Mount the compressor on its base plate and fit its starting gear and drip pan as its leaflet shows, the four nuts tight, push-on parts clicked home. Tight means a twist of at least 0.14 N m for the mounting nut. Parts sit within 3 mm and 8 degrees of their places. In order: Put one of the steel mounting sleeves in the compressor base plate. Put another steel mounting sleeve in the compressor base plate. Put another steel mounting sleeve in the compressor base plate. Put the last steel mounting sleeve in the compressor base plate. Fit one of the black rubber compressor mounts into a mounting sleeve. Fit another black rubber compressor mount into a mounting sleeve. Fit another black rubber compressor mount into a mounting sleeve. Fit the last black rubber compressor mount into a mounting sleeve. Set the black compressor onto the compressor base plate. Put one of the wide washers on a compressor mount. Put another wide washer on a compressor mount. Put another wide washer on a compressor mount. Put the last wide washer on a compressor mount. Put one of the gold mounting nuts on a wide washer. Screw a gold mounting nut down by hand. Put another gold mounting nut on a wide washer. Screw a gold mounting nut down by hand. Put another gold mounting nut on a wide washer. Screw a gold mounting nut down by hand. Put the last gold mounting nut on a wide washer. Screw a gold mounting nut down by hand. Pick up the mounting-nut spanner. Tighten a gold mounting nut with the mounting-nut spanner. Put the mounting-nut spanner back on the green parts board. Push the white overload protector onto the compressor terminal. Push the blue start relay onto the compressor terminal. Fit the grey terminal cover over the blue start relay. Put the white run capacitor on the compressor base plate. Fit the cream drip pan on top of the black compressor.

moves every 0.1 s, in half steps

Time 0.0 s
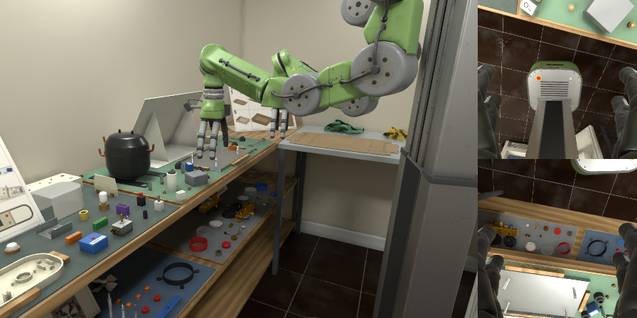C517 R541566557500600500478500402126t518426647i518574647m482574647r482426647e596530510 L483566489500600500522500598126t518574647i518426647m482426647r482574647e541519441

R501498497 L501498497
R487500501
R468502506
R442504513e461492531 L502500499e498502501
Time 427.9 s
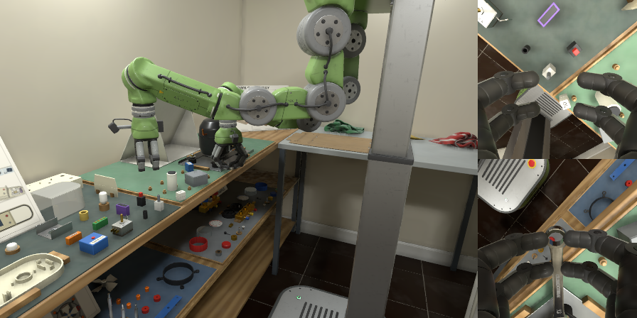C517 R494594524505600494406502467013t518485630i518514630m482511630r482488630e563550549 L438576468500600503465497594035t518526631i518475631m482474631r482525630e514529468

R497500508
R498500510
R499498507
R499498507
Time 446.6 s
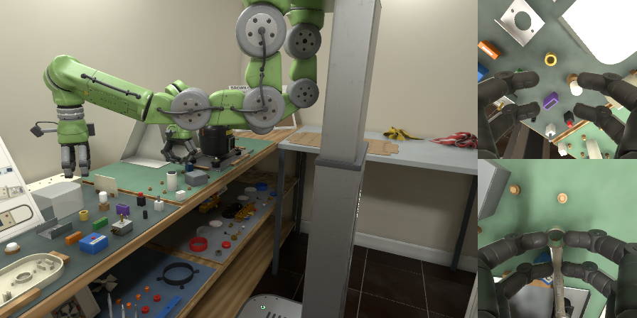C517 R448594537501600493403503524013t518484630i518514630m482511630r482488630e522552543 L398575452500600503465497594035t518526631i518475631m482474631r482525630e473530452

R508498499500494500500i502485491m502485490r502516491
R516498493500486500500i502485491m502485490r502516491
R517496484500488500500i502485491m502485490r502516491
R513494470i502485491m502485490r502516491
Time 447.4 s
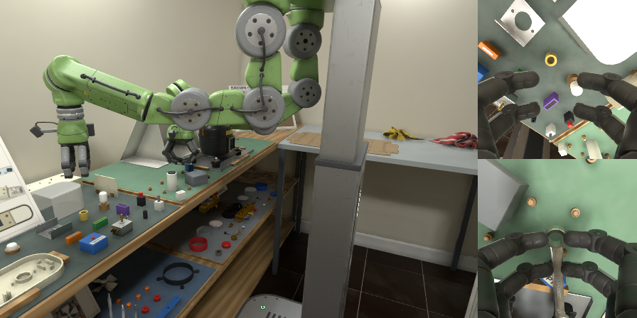C517 R451593532501600494402503517013t518485630i518514630m482511630r482488630e524552541 L398576452500600503465497594035t518526631i518475631m482474631r482525630e473530452

Ri502485491m502485490r502515491
R503492501i502485491m502485490r502515491
R504480498i502485491m502485490r502515491
R503476497i502485491m502485490r502515491
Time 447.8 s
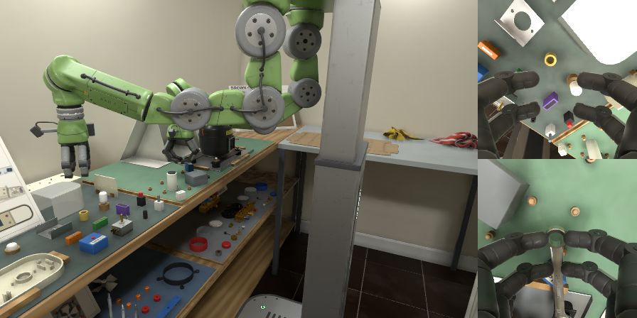C517 R451591532502600493402503517013t518485630i518514630m482511630r482488630e524552541 L398576452500600503465497594035t518526631i518475631m482474631r482525630e473530452

R501476497i502485491m502485490r502515491
R502484499i502485491m502485490r502515491
R503494501i502485491m502485490r502515491
Ri502485491m502485490r502515491
Ri502485491m502485490r502515491
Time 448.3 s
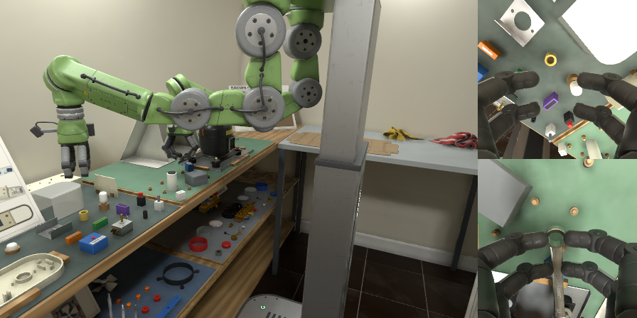C517 R451588532502600493402503517013t518485630i518514630m482511630r482488630e523550541 L398576452500600503465497594035t518526631i518475631m482474631r482525630e473530452

R503498501i502485491m502485490r502515491
R503492501i502485491m502485490r502515491e503482501 L503492501
R503480501i502485491m502485490r502515491e503470501 L503480501
R503466501i502485491m502485490r502515491e500462500 L503464501
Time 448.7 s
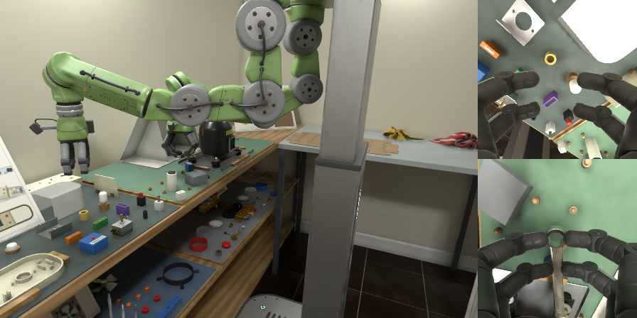C517 R451586532502600493402503517013t518485630i518514630m482511630r482488630e524546541 L398573452500600503465497594035t518526631i518475631m482474631r482525630e473528452

R504454500i502485491m502485490r502515491e498454501 L504454500e498460501
R503442501i502485491m502485490r502515491e498442501 L503440501e497448499
R503436501i502485491m502485490r502515491e496440500 L503434501e496442500
R503436501i502485491m502485490r502515491e496444500 L503436501e496444500
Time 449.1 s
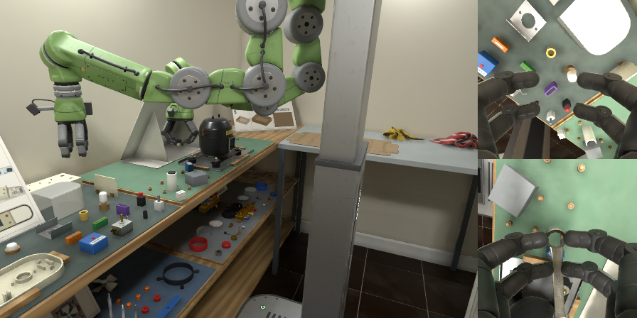C517 R451573532501600493402503517013t518485630i518514630m482511630r482488630e524535541 L398560452500600503465497594035t518526631i518475631m482474631r482525630e473517452

R503444501i502485491m502485490r502515491e496448500 L503446501e497448499
R503450501i502485491m502485490r502515491e498450501 L503450501e498452501
R503454501i502485491m502485490r502515491e498454501 L503454501e498456501
R503464501i502485491m502485490r502515491e498462501 L503462501e498462501
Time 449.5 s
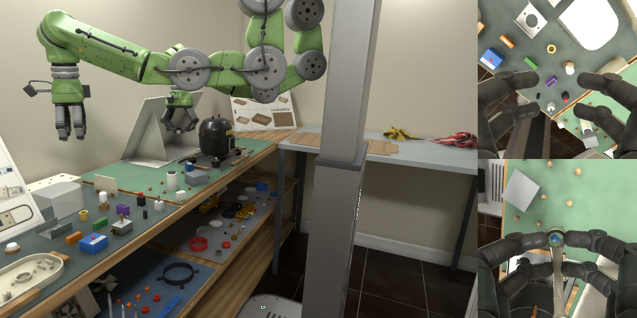C517 R451563532502600493402503517013t518485630i518514630m482511630r482488630e523525541 L398550452500600503465497594035t518526631i518475631m482474631r482525630e473507452

R503480501i502485491m502485490r502515491e498474501 L504478500e500474500
Ri502485491m502485490r502515491
Ri502485491m502485490r502515491 L503498501
Ri502485491m502485490r502515491
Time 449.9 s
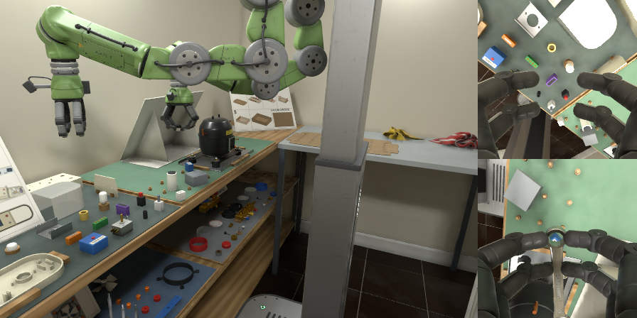C517 R451562532502600493402503517013t518485630i518514630m482511630r482488630e524522541 L398549452500600503465498594035t518526631i518475631m482474631r482525630e473504452

Ri502485491m502485490r502515491
Ri502485491m502485490r502515491
R504500500i502485491m502485490r502515491 L504502500
R504512500i502485491m502485490r502515491e498514501 L504512500e498514501
R503528501i502485491m502485490r502515491e496532500 L503528501e498530501
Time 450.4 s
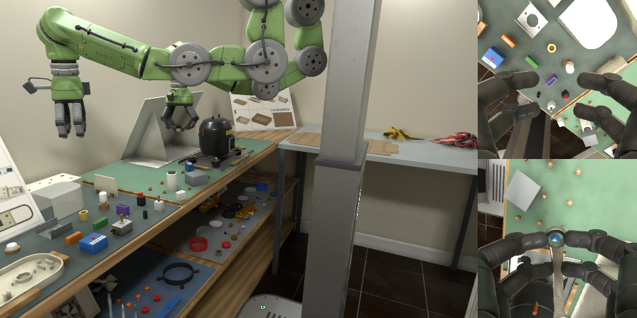C517 R451563532501600493402503517013t518485630i518514630m482511630r482488630e524523541 L398550452500600503465497594035t518526631i518475631m482474631r482525630e473505452

R503544501i502485491m502485490r502515491e496546500 L503542501e496546500
R501552502i502485491m502485490r502515491e498550501 L501552502e498552501
R503556501i502485491m502485490r502515491e498552501 L503556501e498554501
R503554501i502485491m502485490r502515491e498552501 L503554501e500552500
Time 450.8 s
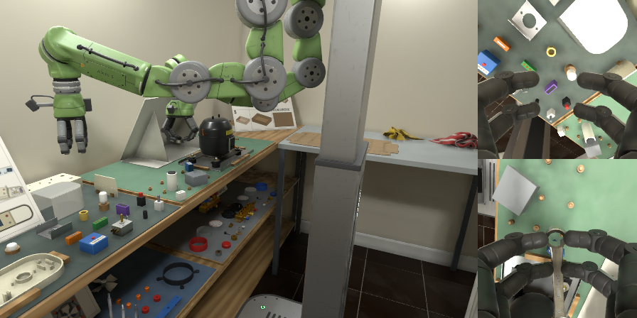C517 R451574532502600493402503517013t518485630i518514630m482511630r482488630e524534541 L398561452500600503465498594035t518526631i518475631m482474631r482525630e473516452

R503546501i502485491m502485490r502515491e498548501 L504546500e498548501
R503542501i502485491m502485490r502515491e498544501 L504540500e498544501
R503538501i502485491m502485490r502515491e498542501 L503538501e498542501
R503536501i502485491m502485490r502515491e497538499 L503534501e496540500
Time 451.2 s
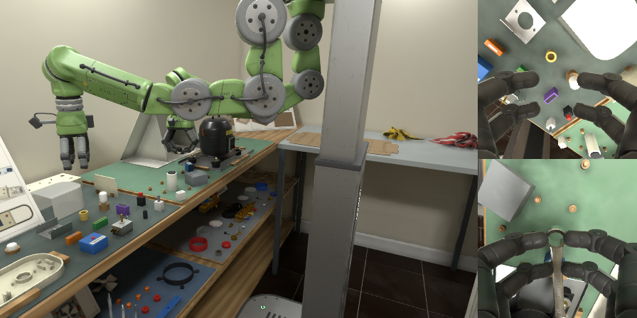C517 R451584532502600493402503517013t518485630i518514630m482511630r482488630e524543541 L398571452500600503465497594035t518526631i518475631m482474631r482525630e474525452

R503524501i502485491m502485490r502515491e496530500 L503524501e496532500
Ri502485491m502485490r502515491
Ri502485491m502485490r502515491e496504500 Le496502500
Ri502485491m502485490r502515491
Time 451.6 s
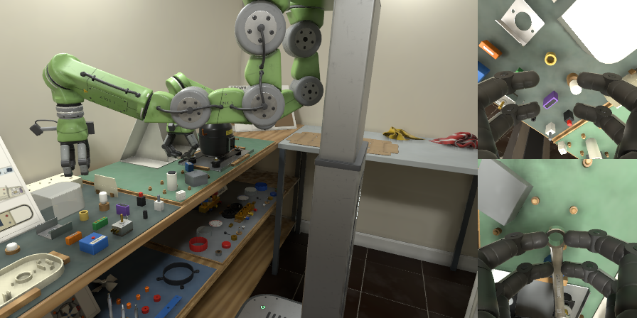C517 R451587532502600493402503517013t518485630i518514630m482511630r482488630e524547541 L398574452500600503465497594035t518526631i518475631m482474631r482525630e473529452

Ri502485491m502485490r502515491
Ri502485491m502485490r502515491
R501496506i502485491m502485490r502515491
R494484525i502485491m502485490r502515491
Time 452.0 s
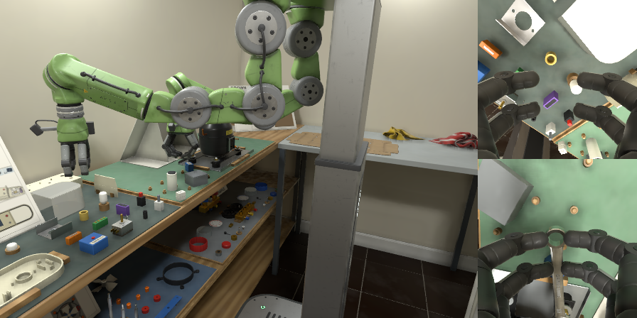C517 R451587532502600493402503517013t518485630i518514630m482511630r482488630e524547541 L398574452500600503465497594035t518526631i518475631m482474631r482525630e473529452

R489470549501502502500i502485491m502485490r502515491
R484456573503504501500i502485491m502485490r502515491
R485448588503506501500i502485491m502485490r502515491
R486444596503506503500i502485491m502485490r502515491
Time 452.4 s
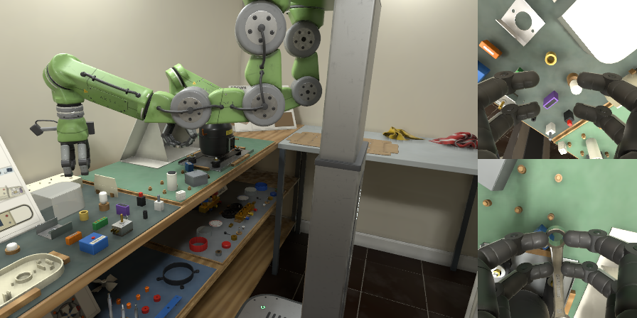C517 R447579546501600494402502520013t518485630i518514630m482511630r482488630e520541545 L398574452500600503465497594035t518526631i518475631m482474631r482525630e473529452

R492448598503506503500i502485491m502485490r502515491
R497450600i502485491m502485490r502515491
R504454601503504501500i502485491m502485490r502515491
R512458604505506502500i502485491m502485490r502515491
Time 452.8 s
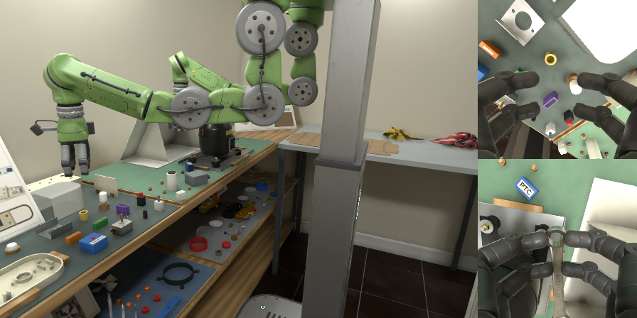C517 R446569567499600495403500523013t518485630i518514630m482511630r482488630e517533552 L398574452500600503465497594035t518526631i518475631m482474631r482525630e473530452

R518462604i502485491m502485490r502515491
R529468603503504501500i502485491m502485490r502515491
R539476601503504501500i502485491m502485490r502515491
R550484600503504501500t500509495i502485491m502485490r502515491
